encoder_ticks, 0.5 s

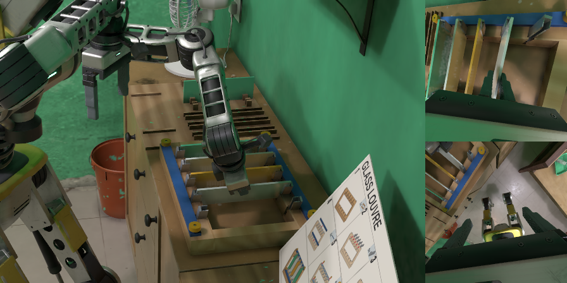R joints 125 21 -83 111 128 -95 94, 278 -25 326, 0 0 -100, 0 -100 0, 110. L joints 95 12 -112 74 -99 97 92, 518 155 83, 7 53 -84, 53 -74 -42, 15. Torso joints 376. Base. Camera 908 -1083 941, -31 81 -50, 92 38 5
3473,2288,1103,3312,3503,965,3116,110,3129,2190,771,2892,923,3152,3091,15,376,0,0,2048

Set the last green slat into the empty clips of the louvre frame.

3473,2288,1103,3312,3503,965,3116,110,3141,2181,779,2880,932,3166,3081,15,377,0,0,2048
